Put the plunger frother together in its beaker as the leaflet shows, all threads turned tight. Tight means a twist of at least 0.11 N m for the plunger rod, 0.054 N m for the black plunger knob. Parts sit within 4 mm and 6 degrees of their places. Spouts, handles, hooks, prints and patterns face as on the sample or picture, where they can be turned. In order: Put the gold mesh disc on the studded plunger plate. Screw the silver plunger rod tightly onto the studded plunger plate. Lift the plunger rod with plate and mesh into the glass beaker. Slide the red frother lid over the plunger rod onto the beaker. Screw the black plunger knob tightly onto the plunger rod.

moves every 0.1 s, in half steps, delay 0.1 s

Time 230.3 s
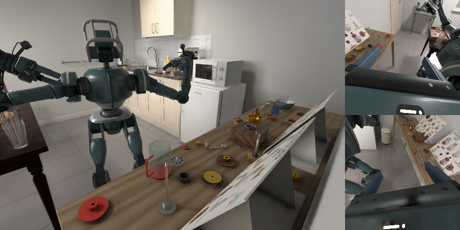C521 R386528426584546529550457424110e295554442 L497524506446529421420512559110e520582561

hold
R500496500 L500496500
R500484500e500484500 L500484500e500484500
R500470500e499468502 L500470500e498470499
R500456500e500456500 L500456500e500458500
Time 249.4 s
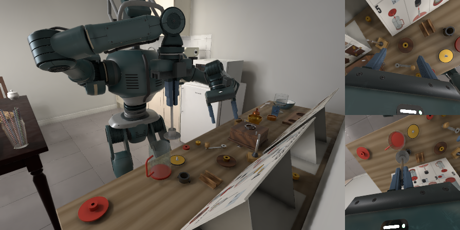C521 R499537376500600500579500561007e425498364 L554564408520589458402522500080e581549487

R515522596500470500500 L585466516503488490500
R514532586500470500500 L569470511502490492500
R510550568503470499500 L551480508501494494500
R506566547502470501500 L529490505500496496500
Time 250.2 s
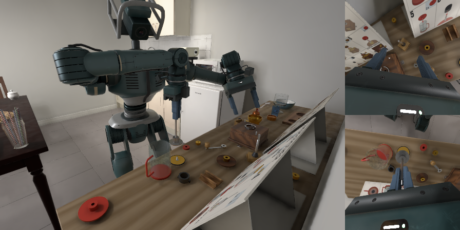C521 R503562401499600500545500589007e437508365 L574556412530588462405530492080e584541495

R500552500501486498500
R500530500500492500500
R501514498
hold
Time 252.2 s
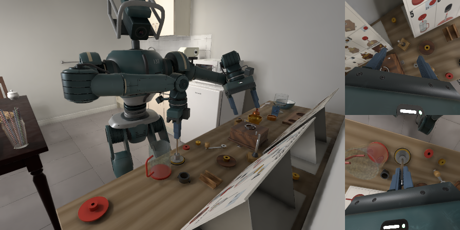C521 R504580401500600500535500594007e438519364 L574556412530588462405530492080e584541495

hold
R500506500500544500500
R498506499500588500500 L500500500
R498506499500604500500
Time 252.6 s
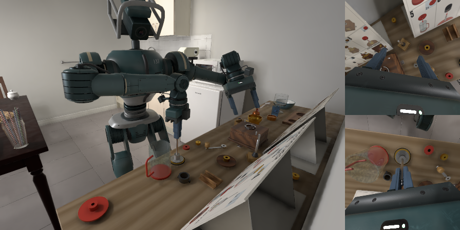C521 R504580401499600500555500583007e439519364 L574556412530588462405530492080e584541495

R498506499500606500500
R498506499500606500500
R498506499500606500500e498496499
R500506500500606500500
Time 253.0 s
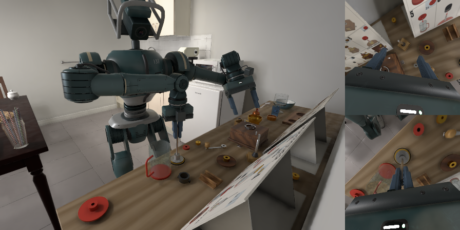C521 R504580401500600500598500520007e438519364 L574556412530588462405530492080e584541495

R500506500500606500500
R500506500500608500500
R500506500501608498500
R500506500501606498500e497492501
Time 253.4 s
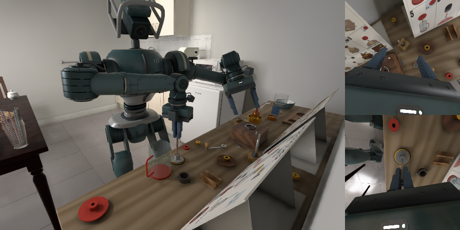C521 R504580401499600500583500444007e438518364 L574556412530588463405530492080e584540495

R500506500500606500500 Le501504498
R500506500502606501500
R500506500500608500500
R500506500500606500500
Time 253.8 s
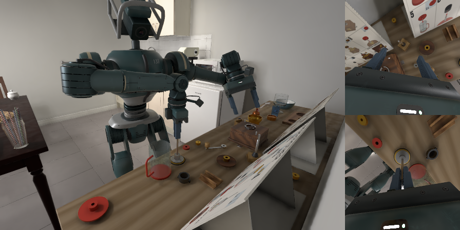C521 R503580401500600500519500402007e438516364 L574556412530588462405530492080e584541495

R500506500502606501500
R501506498502606501500
R500506500500608500500
R500506500500608500500
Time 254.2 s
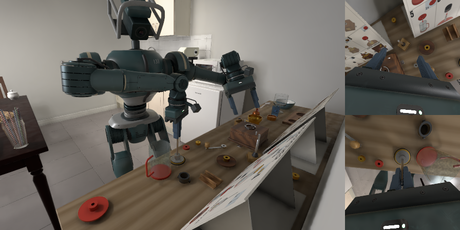C521 R504580401500600500443500418007e438515364 L574556412530588462405530492080e584541495

R501506498502606501500
R501506498502606501500
R500506500500606500500
R500506500500608500500
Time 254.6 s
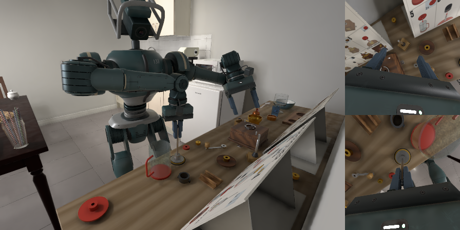C521 R504580401500600500404500472007e439515365 L574556412530588462405530492080e584541495

R499506497502606501500
R499504497502606501500
R498504499502600501500
R498504499502562501500
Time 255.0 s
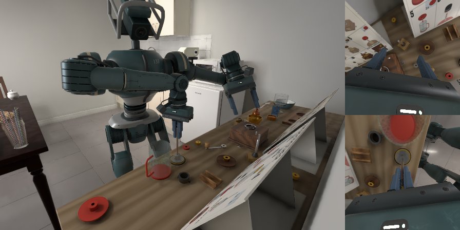C521 R504580401500600500418500557007e439514365 L574556412530588463405530492080e584541495

R500504500500524500500
hold
hold
R500500500
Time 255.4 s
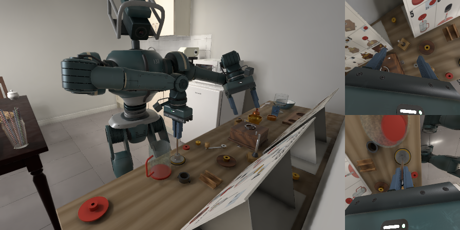C521 R504580401500600500430500572007e439513365 L574556412530588463405530492080e584541495

hold
hold
hold
R500500500500500500510
R500500500500500500509
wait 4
R500500500500496500500
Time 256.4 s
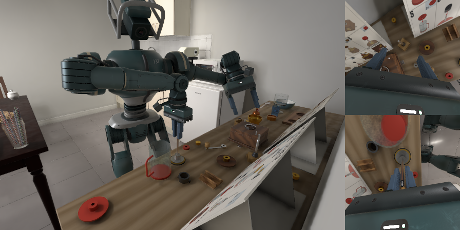C521 R504580401500600500430500572016e439513365 L574556412530588463405530492080e584541495

R500502500500464500500
R497504501500422500500
R497502501500398500500
R500500500500392500500
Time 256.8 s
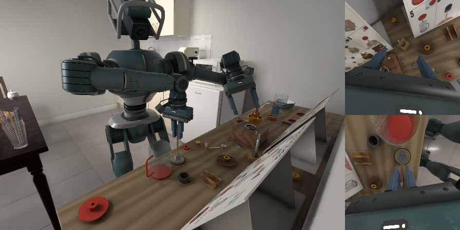C521 R504580401500600500413500549016e439514365 L574556412530588463405530492080e584541495

R501500498498392499500
R500500500498392499500
R500500500500392500500
R500500500500392500500
